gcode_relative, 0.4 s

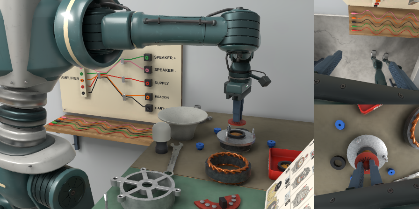R 447 -443 107, 1 0 -100, -100 0 -1, 15. L 442 372 251, 0 0 -100, 0 -100 0, 110. Base. Camera -543 -737 481, 81 49 -31, 51 -86 -2

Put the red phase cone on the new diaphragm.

T1 G91 G1 X-0.4 Y0.2 Z-29.2 A0.0 B0.0 C0.0 S9.8
